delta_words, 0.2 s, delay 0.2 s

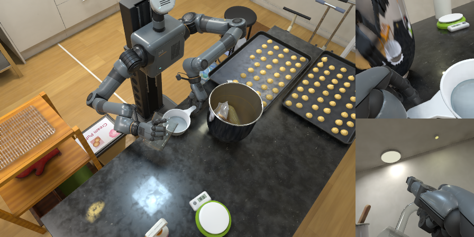R -12 908 540, 97 21 9, 21 -66 -72, 0, tips 68 95 79, 25 42 60, 6 42 55, -14 42 49. L 106 1050 760, -24 94 -24, -72 0 70, 14, tips 17 -26 124, 25 -67 125, 6 -45 64, -14 -43 56. Camera 1111, 2 83 55, 100 -2 0

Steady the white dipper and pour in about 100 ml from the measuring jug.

R up 1 tipaway 0t499500501i500501498m500503499r500502498 L right 0 close 14t501492499i499507498m500500501r500500500
